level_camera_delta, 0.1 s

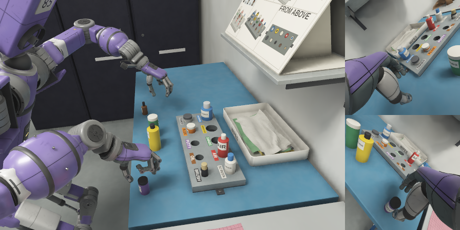R -133 516 527, 4 100 2, 90 -4 44, 54, tips 15 12 124, 24 81 125, 6 82 125, -10 41 66. L -91 478 969, 8 100 -2, -96 9 27, 48, tips 15 -15 125, 24 -78 126, 7 -79 126, -10 -40 66. Base. Camera 597, -4 52 85, 100 8 0

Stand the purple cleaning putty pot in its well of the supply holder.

R500510500500500500501t500500500i500500500m500499500r500500500 L469507513500501499501t500500500i500500500m500500500r500500500
